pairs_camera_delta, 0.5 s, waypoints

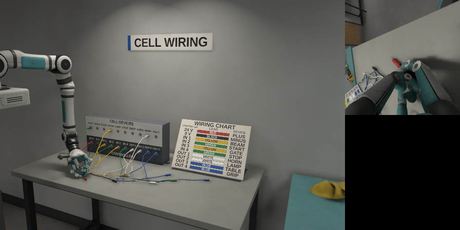R -482 323 1526, 43 81 -41, 12 40 91, 21, tips 0 28 98, 11 -5 146, -7 -11 122, -9 10 146, -26 -8 109. Base. Camera 643, 1 -98 -20

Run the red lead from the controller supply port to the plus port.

position x=+1 y=+5 z=+1 rotation rx=+0.3 ry=+0.0 rz=+0.3 grip=-6 thumb thumb_x=+0 thumb_y=-1 thumb_z=+2 index index_x=-10 index_y=+3 index_z=-6 middle middle_x=-2 middle_y=-2 middle_z=-3 ring ring_x=+7 ring_y=-8 ring_z=-6 little little_x=+0 little_y=+0 little_z=+0 | base forward=+0 left=+0 turn_left=+0.0
